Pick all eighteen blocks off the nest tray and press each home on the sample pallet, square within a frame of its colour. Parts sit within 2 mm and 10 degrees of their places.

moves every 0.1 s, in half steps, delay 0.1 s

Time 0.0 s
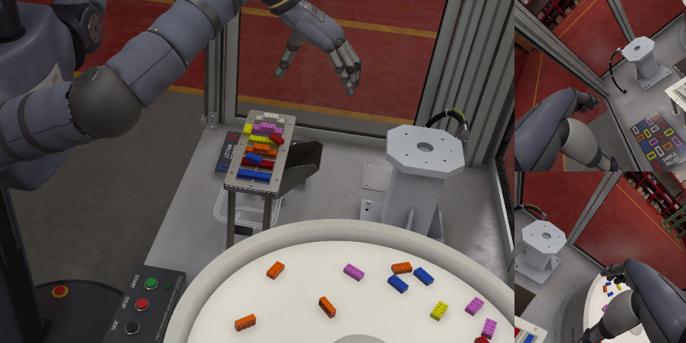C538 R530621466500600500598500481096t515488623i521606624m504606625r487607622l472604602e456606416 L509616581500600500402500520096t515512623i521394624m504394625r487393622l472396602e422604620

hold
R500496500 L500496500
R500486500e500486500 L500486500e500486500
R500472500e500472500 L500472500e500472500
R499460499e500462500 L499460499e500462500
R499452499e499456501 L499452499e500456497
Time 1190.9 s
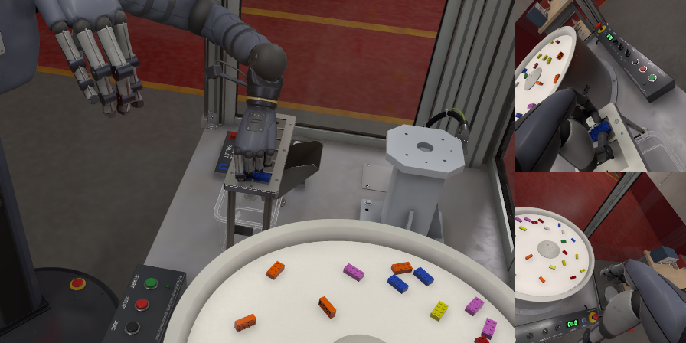C538 R461584395500600500567500426096t515488623i521606624m504606625r487607622l472604602e371569399 L504684479501600503519497598009t519470608i518437609m507455562r489457556l478458551e478644571

Lt499500499r500502506l500501503
Li500500499m500500506r500501504l501502505
Lm500500506l501501503
Lm500501505r500500502l500500503
L499502501r500500502l500500502
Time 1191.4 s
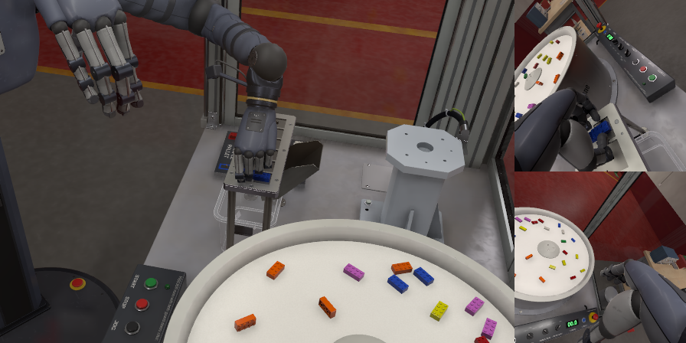C538 R461584395500600500567500426096t515488623i521606624m504606625r487607622l472604602e371569399 L504684479501600503519497598011t518471607i517435608m507456572r490460562l478460556e478644571

L499508501496500502500r500500502
L499512501486500504500r500500502l501500501
L500512503483500504500r500500502l501500501
L500508503r500500502
L500506503
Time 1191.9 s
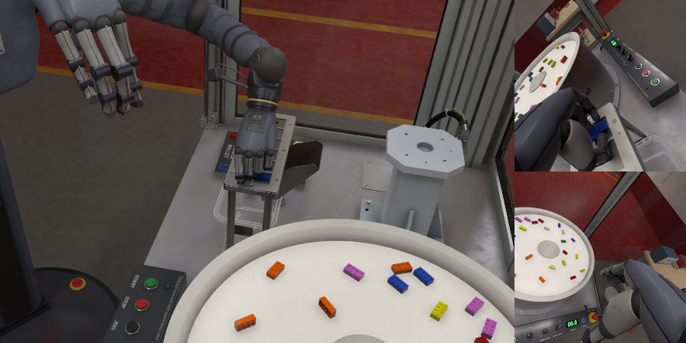C538 R460584395500600500567500426096t515488623i521606624m504606625r487607622l472604602e371569399 L504686479498600495519506598010t518471606i517435608m507457574r490460565l479460559e476645574

hold
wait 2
Lt499501500
Lt499495500i500505500
Li501505500
Li501505500
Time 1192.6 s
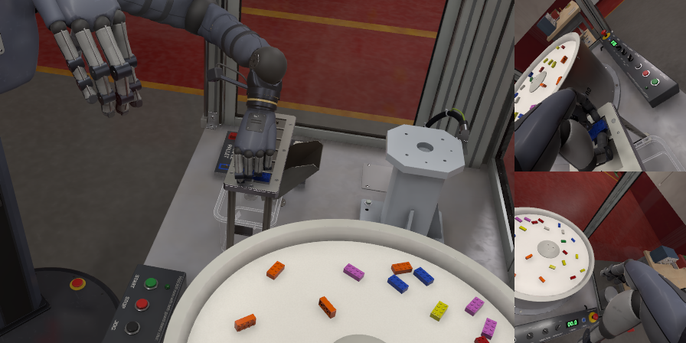C538 R460584395500600500567500426096t515488623i521606624m504606625r487607622l472604602e371569399 L504686479499600495519506598009t518470606i518436608m507457574r490460566l479460559e476645574

Lt499501500
Lt500495497i501507496m500500499r500500499
Lt501487492i502514491m500500497r500500497l500500497
Lt502481488i504519487
Lt502481489m500500497r500500497
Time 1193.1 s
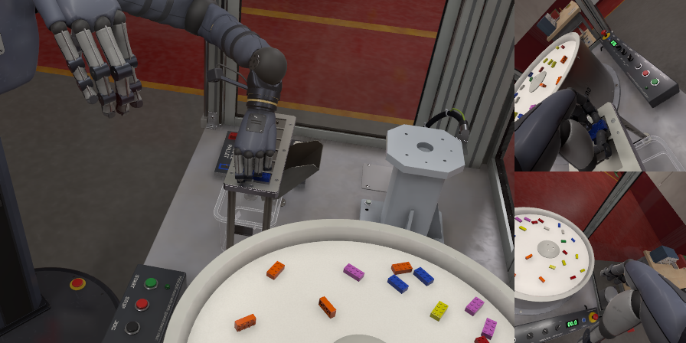C538 R460584395500600500567500426096t515488623i521606624m504606625r487607622l472604602e371569399 L504686479499600495519506598003t518467606i518440607m507457572r490460564l479460557e476645574

Lt502479488i504520487m500500497r500500497l501499498
Lm500500497l501499498
L500504500i504521487m500500497r500500497l501499498
Lm500500497l500500498
L500504500500500500500m500500497r500499497l500500498
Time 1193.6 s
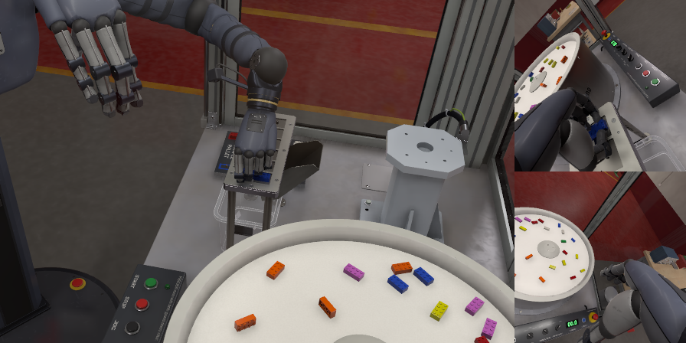C538 R460584395500600500567500426096t515488623i521606624m504606625r487607622l472604602e371569399 L504686479499600494519506598003t518466606i519440608m507457567r490460560l479459554e476645574

hold
L500504500501500499500m500499498r500499498l500499498
L500502500504500498500
L503502500507500501500
L507498498507500507500m500499499r500499499
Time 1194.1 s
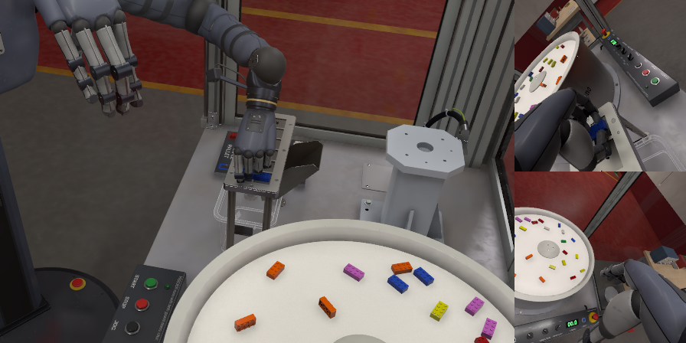C538 R460584395500600500567500426096t515488623i521606624m504606625r487607622l472604602e371569399 L504686479499600496519504598003t518466606i518440608m507456564r490459557l478459551e476645574

L504498498506500503500
L496502499504500490500
L496500499504500490500
L504496498507500504500
hold
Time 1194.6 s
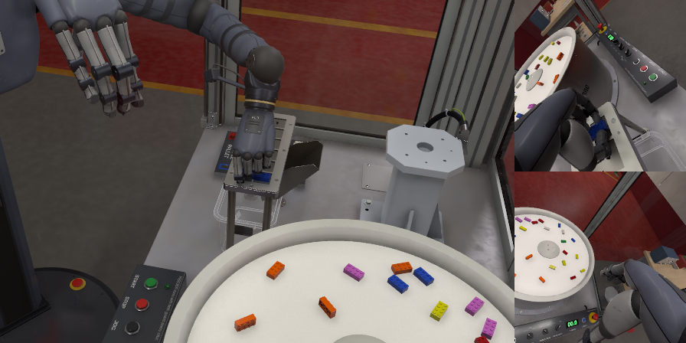C538 R461584395500600500567500426096t515488623i521606624m504606625r487607622l472604602e371569399 L504686479501600501519499598004t518467607i518440608m507455563r490458556l478458551e477645573

L497500500503500494500t502481488i504518488r499499499
L497498500t502479486i504520486
L506494500500498506500t502480487i504519487m500500499
L504494498
L497498500498500493500t502479486i504520486
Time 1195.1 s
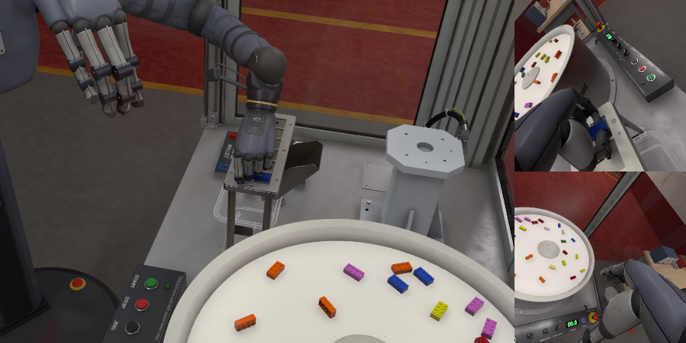C538 R461584395500600500567500426096t515488623i521606624m504606625r487607622l472604602e371569399 L504686479498600503519497598004t518467607i519441608m507455563r490457556l478458551e478645571

hold
L504492498502500504500
hold
L497496500498500496500
hold
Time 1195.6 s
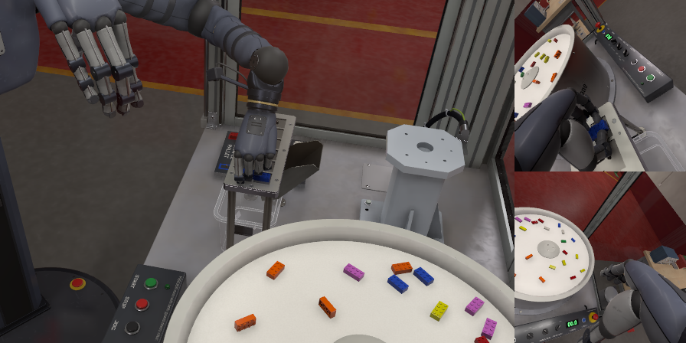C538 R461584395500600500567500426096t515488623i521606624m504606625r487607622l472604602e371569399 L504686479499600504519497598004t519467607i519441608m507455562r490457556l478458551e478645571

L504492498500500506500
L504492498502500507500
L496494502498500493500
hold
L504490498500498506500
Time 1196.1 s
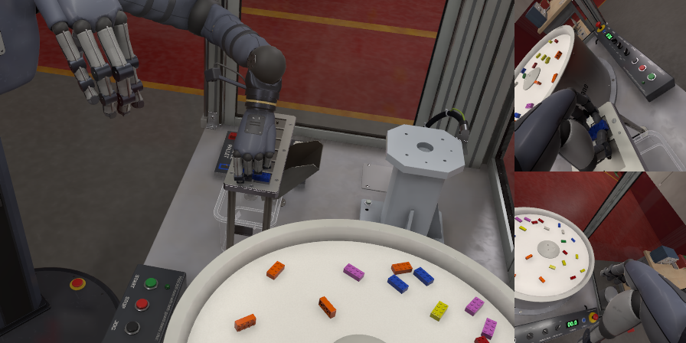C538 R461584395500600500567500426096t515488623i521606624m504606625r487607622l472604602e371569399 L504686479502600502519497598004t518466607i519440609m507455562r490457556l478458551e478644572

L504490498
L494494500500500494500
L494494500
L504490498500500506500
L504490498
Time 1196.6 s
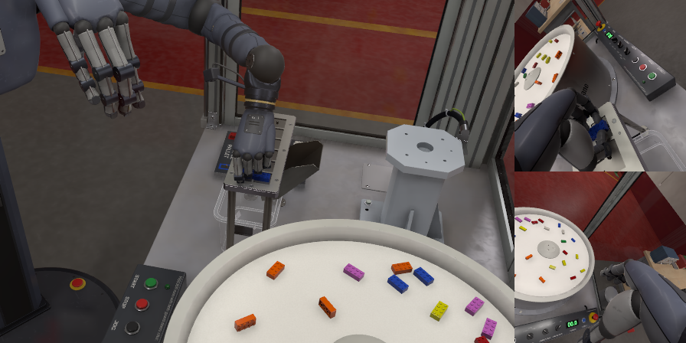C538 R461584395500600500567500426096t515488623i521606624m504606625r487607622l472604602e371569399 L504686479502600503519497598004t518466607i519441609m507455562r490457556l478458551e478644572

L496494502498500493500
L494494500498500490500
L503490500502500504500
hold
L494494500498500496500
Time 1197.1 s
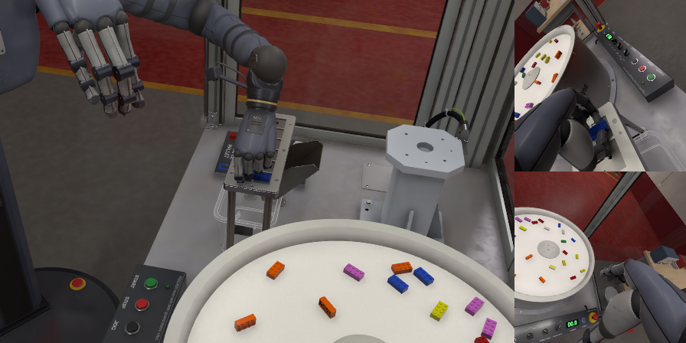C538 R461584395500600500567500426096t515488623i521606624m504606625r487607622l472604602e371569399 L504686479499600504519497598004t519466607i519441609m507455562r490457556l478458551e478644571

L494494500
L503490500500500506500
L504490498502500507500
L494494500498500493500
L494494500
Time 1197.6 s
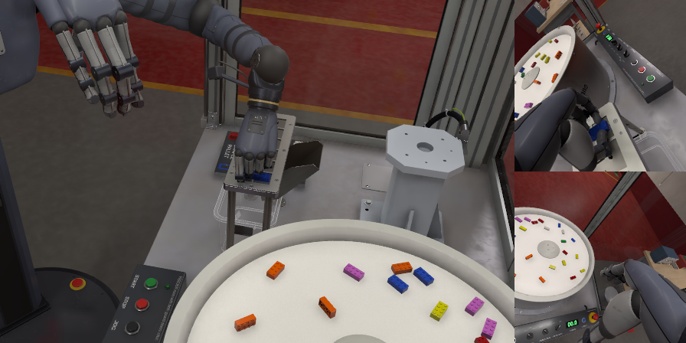C538 R461584395500600500567500426096t515488623i521606624m504606625r487607622l472604602e371569399 L504685479499600503519497598004t519467607i519441609m507455562r490457556l478458551e478645571

L503490500500500506500
hold
L494496500500498494500
hold
L503494500502500504500
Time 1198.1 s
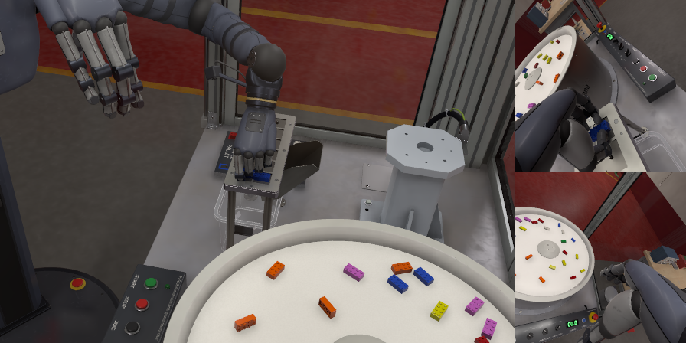C538 R461584395500600500567500426096t515488623i521606624m504606625r487607622l472604602e371569399 L504685479502600503518497598004t518466607i519441609m507455562r490457556l478458551e478644572

L503494500
L494498500500500494500
L494498500498500493500
L503494500500500506500
L503494500
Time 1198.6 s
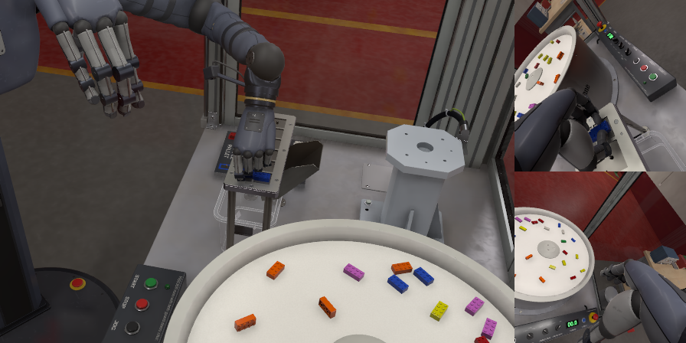C538 R461584395500600500567500426096t515488623i521606624m504606625r487607622l472604602e371569399 L504684479502600503519497598004t518467607i519441609m507455562r490457556l478458551e478644572

L494498500500500494500
hold
L503494500500500506500
hold
L494496500500500494500
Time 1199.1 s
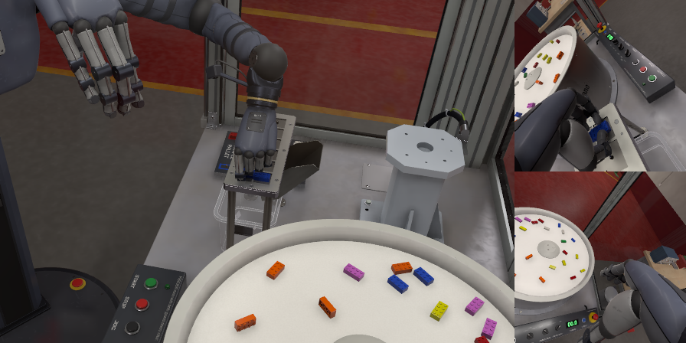C538 R461584395500600500567500426096t515488623i521606624m504606625r487607622l472604602e371569399 L504684479498600503519497598004t519467607i519441609m507455562r490457556l478458551e478644571

L493496502499500489500
L496494502500502497500
L500492500500500506500
hold
hold
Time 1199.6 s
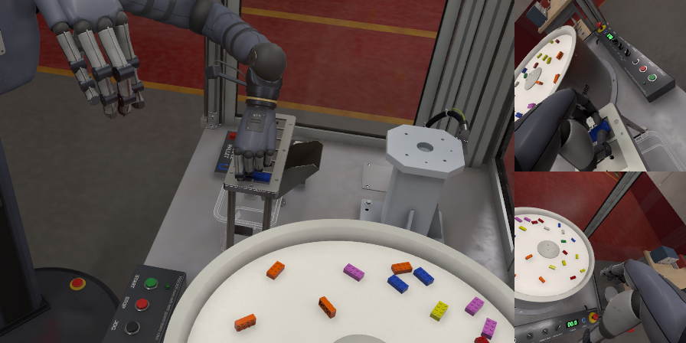C538 R461584394500600500567500426096t515488623i521606624m504606625r487607622l472604602e371569399 L504684479500600503518497598004t519467607i519441609m507455562r490457556l478458551e478644572

hold
L499498501
hold
hold
hold
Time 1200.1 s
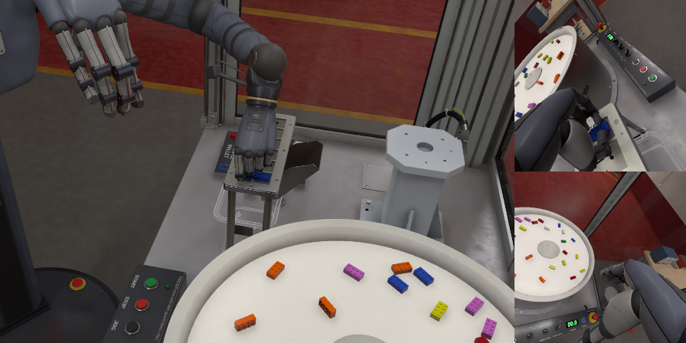C538 R461584395500600500567500426096t515488623i521606624m504606625r487607622l472604602e371569399 L504684479500600503518497598004t519467607i519441609m507455562r490457556l478458551e478644572

L500500500
hold
hold
hold
Lt502484491i503515490
Lt501495498i501505498
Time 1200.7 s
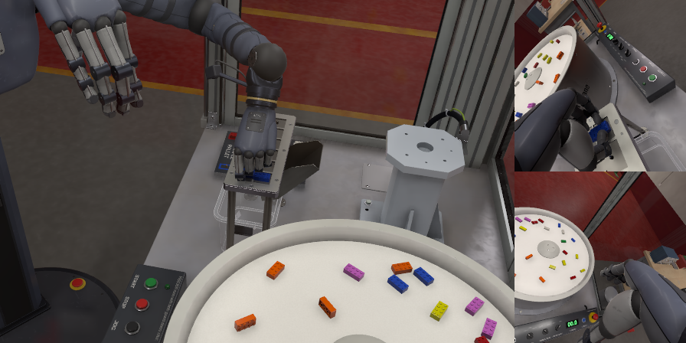C538 R461584395500600500567500426096t515488623i521606624m504606625r487607622l472604602e371569399 L504684479500600503518497598004t519467607i519441609m507455562r490457556l478458551e478644572

Lt500501500i500499500
Lt500502500i500497500
L499500501t500504500i500496500
Lt500505500i500494500m500500501r500500501
Li499496499m500501505r500501502l500501502
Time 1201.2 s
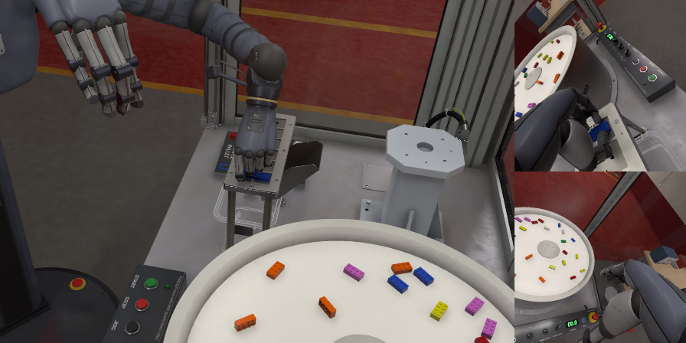C538 R461584395500600500567500426096t515488623i521606624m504606625r487607622l472604602e371569399 L504684479500600503518497598007t519469608i518439609m507455562r490457556l478458551e478644572

Lt499501499m500501506r500502506l501502505
Lm500500506r500501504l500501504
Lm499500506r500501506l501502504
Lm499500505r500501505l501501503
L500502500m500501504
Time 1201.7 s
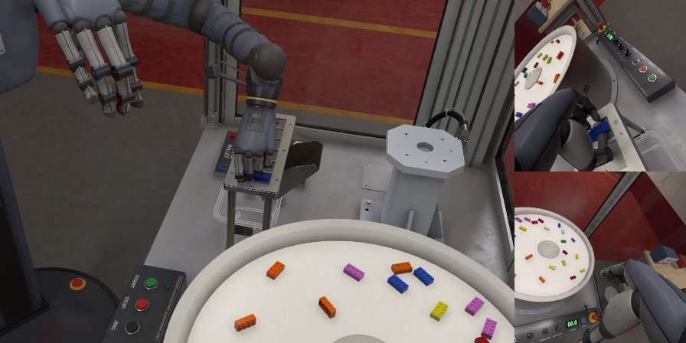C538 R461584395500600500567500426096t515488623i521606624m504606625r487607622l472604602e371569399 L504684479500600503518497598011t518472607i517435608m507456570r490459562l478460556e478644572

L499504499497500500500m500500502l500500502
L499508501490502502500i500501500m500500501
L500510503483500504500
L502510504487500502500
L500506503
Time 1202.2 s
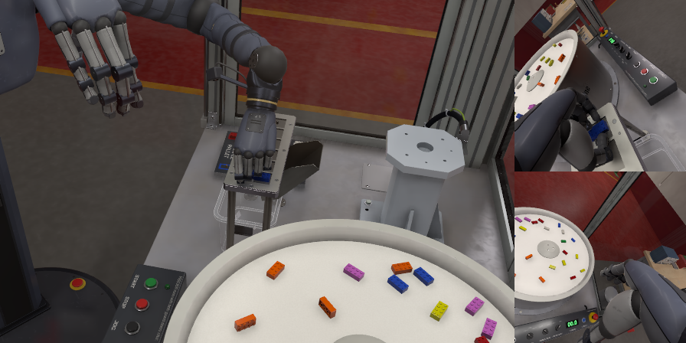C538 R461584395500600500567500426096t515488623i521606624m504606625r487607622l472604602e371569399 L504686479499600496519504598011t518472606i517435608m506456574r490460566l478461559e476645574

hold
hold
hold
hold
Lt500495500i501505500
hold
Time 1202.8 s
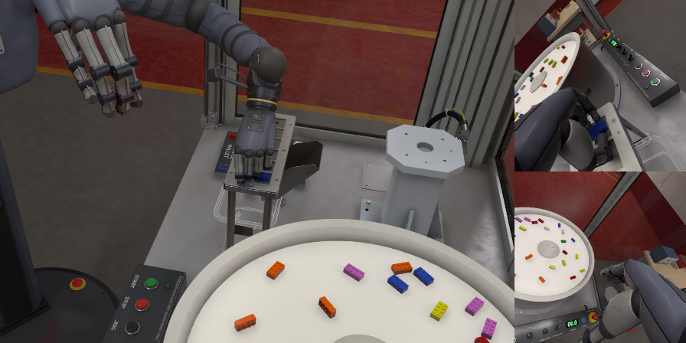C538 R460584395500600500567500426096t515488623i521606624m504606625r487607622l472604602e371569399 L504686479499600495519506598010t518471606i517435608m506456574r490460566l478461559e476645575

Li501505500
Lt499498500i500501500
Lt499499498i500505497
Lt500490494i502512493m500500497r500499498l501499498
Lt502483490i504518488r500500497
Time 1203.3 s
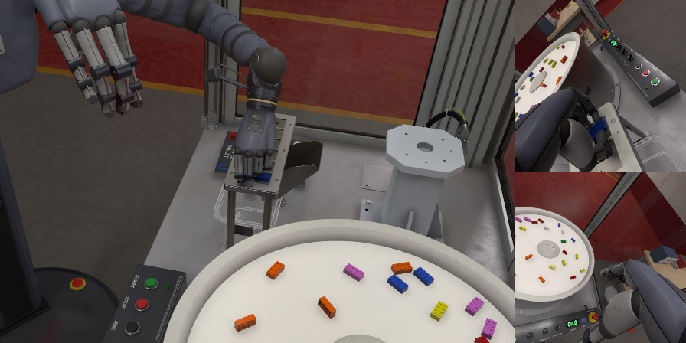C538 R460584395500600500567500426096t515488623i521606624m504606625r487607622l472604602e371569399 L504686479499600494519506598004t518467606i518439608m506456574r490460566l478461559e476645575

Lt502481490i504519488m500500497l501499497
Lt502480488i504521487m500500497r500500497
Lm500500497r500500497l500500498
Lt502480488i504521487m500500497l500500498
Lm500500497r500499497l500500498
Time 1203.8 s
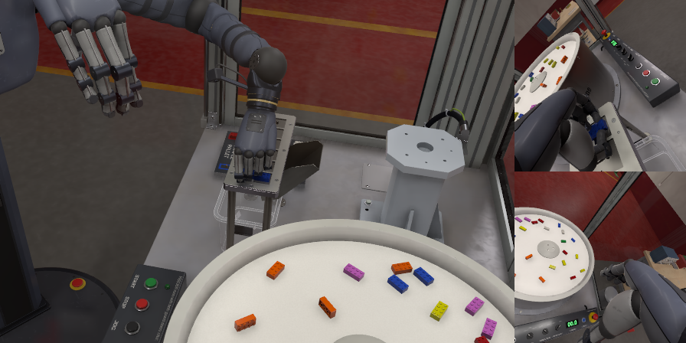C538 R460584395500600500567500426096t515488623i521606624m504606625r487607622l472604602e371569399 L504686479499600494519506598003t519467606i519440608m506456569r490460561l479460555e476645575

hold
Li504521486m500500497r500499497l500499498
hold
L500502500503500500500
L500502500506500500500m500499498r500499499l500499499
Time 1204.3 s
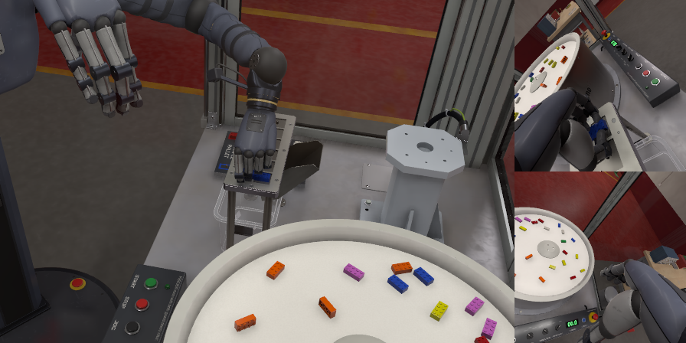C538 R460584395500600500567500426096t515488623i521606624m504606625r487607622l472604602e371569399 L504686479499600494519506598003t519466606i519440608m506456564r490459557l478459552e476645575

L504500498507500504500
L505498497506500505500
L499500499505500494500r500499499
L494500500505500488500
L500498500507500498500
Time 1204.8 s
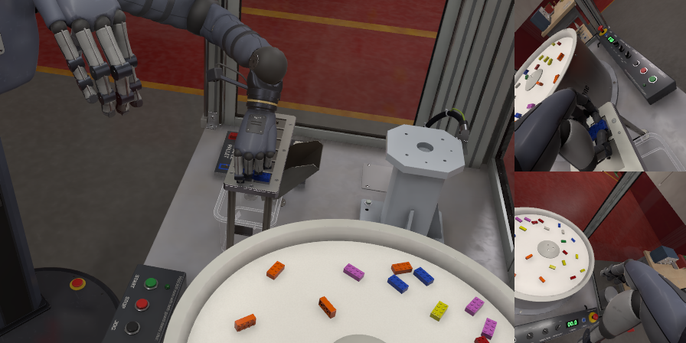C538 R461584395500600500567500426096t515488623i521606624m504606625r487607622l472604602e371569399 L504686479501600500519500598004t519467606i519440608m506455562r490458556l478458551e477645573

L504494498506498508500
L500496500503498500500
L494498500498500490500
L500496500499500499500
L506492500502500510500
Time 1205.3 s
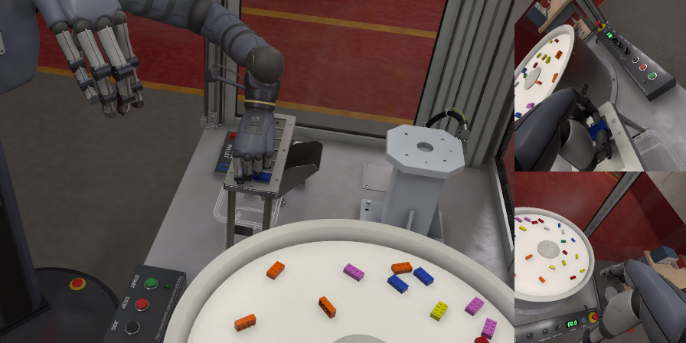C538 R461584395500600500567500426096t515488623i521606624m504606625r487607622l472604602e371569399 L504686479503600502519497598004t519467607i519441609m506455562r490457556l478458551e478644572

L500494500501500501500
L494496500498500490500
L500494500499500499500
L506490500500500508500
L500494500500500500500
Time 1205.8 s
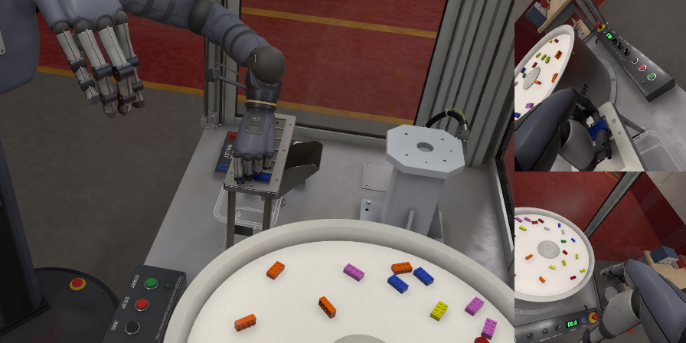C538 R461584395500600500567500426096t515488623i521606624m504606625r487607622l472604602e371569399 L504686479500600503519497598004t519467607i519441609m506455562r490457556l478458551e478644572

L494496500498500490500
L500492500499500499500
L506490500502500510500
L500492500500500500500
L493494502498498490500
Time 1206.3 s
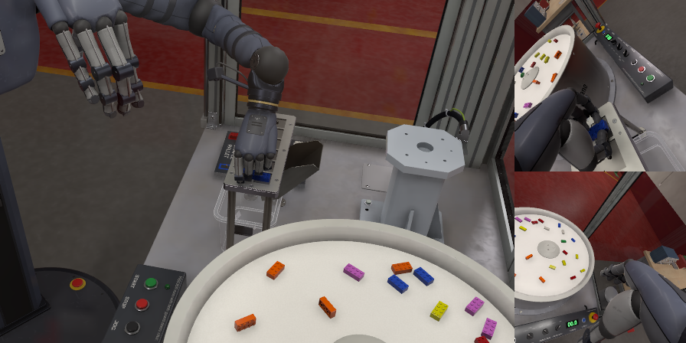C538 R461584395500600500567500426096t515488623i521606624m504606625r487607622l472604602e371569399 L504686479498600504519497598004t519467607i519441609m506455562r490457556l478458551e478644571

L500492500499498499500
L506490500502500510500
L500492500500500500500
L493494502498500490500
L500492500499500499500
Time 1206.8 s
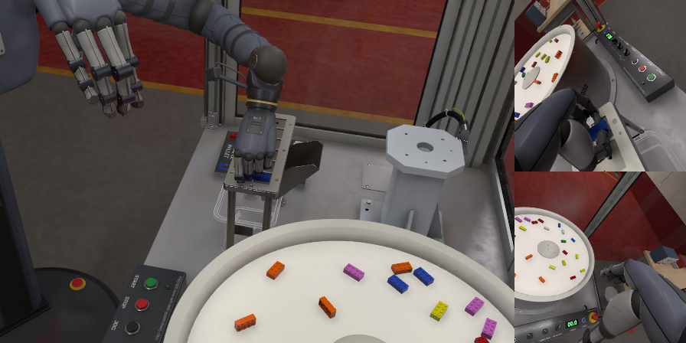C538 R461584394500600500567500426096t515488623i521606624m504606625r487607622l472604602e371569399 L504686479501600503519497598003t519467607i519441609m506455562r490457556l478458551e478644571

L506488500502500510500
L500492500500500500500
L493494502498500490500
L499492501500500500500
L506490500502500510500
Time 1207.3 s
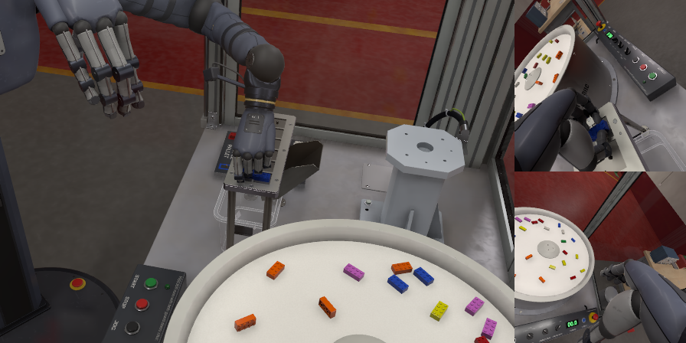C538 R461584394500600500567500426096t515488623i521606624m504606625r487607622l472604602e371569399 L504685479503600503519497598004t518467607i519441609m506455562r490457556l478458551e478643572

L499498501499500501500t502481488i504518486l500500499
L492504500498500490500t502480487i504519485
L500502500500500500500t501481488i504518487
L508496500502500510500t500485491i503514490m500499499r499499499
L500500500500500503500t499490494i502510493l500499499
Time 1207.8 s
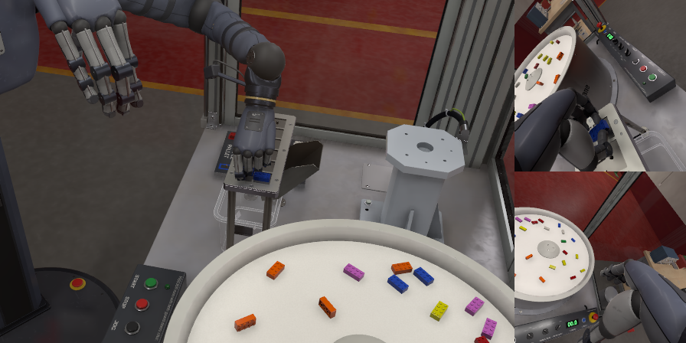C538 R461584395500600500567500426096t515488623i521606624m504606625r487607622l472604602e371569399 L504684479500600503519497598004t520467607i518441608m506455562r490457556l478458550e478643572

L492504500500500492500l500499500
L497500500501500499500t499491495i501510494
L507492498500500508500m500500501
L501498499499500501500l501501500
L493504502500500492500
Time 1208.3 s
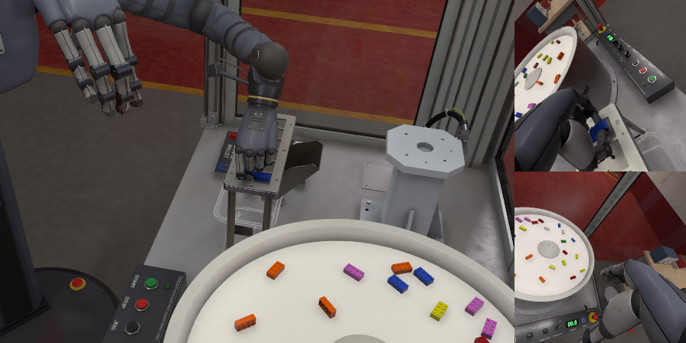C538 R460584395500600500567500426096t515488623i521606624m504606625r487607622l472604602e371569399 L504684479499600503519497598004t519467607i518441608m506454562r489457555l477457550e478644571

L499500501501500499500
L507494498500500508500
L500498500499500501500
L492504500500500492500
L499500501501500499500
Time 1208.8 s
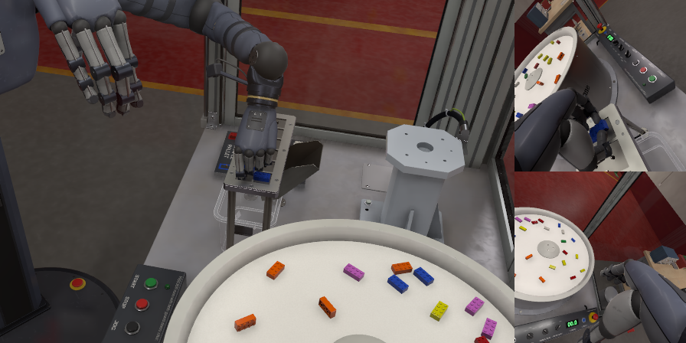C538 R461584395500600500567500426096t515488623i521606624m504606625r487607622l472604602e371569399 L504684479501600503519497598004t519467606i518441608m506454562r489457555l478458550e478643571

L508494500500500508500
L501498499499500501500
L492504500500500492500
L497500500501500499500
L507492498500500508500
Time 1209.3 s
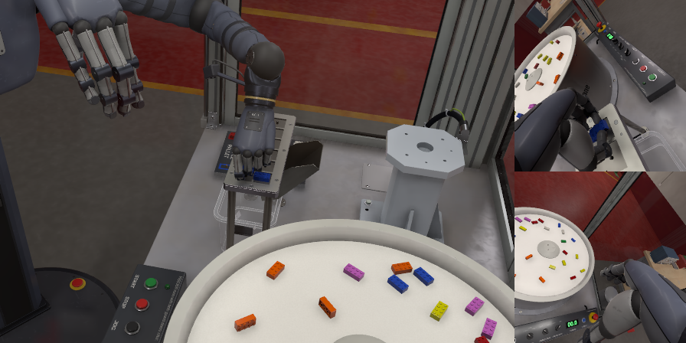C538 R461584395500600500567500426096t515488623i521606624m504606625r487607622l472604602e371569399 L504684479502600503519497598005t519467606i518441608m506454562r489457555l478458550e478643572

L500498500499500501500
L490504502498500490500
L493502502500500494500
L503496500500500503500
L504496498500500506500
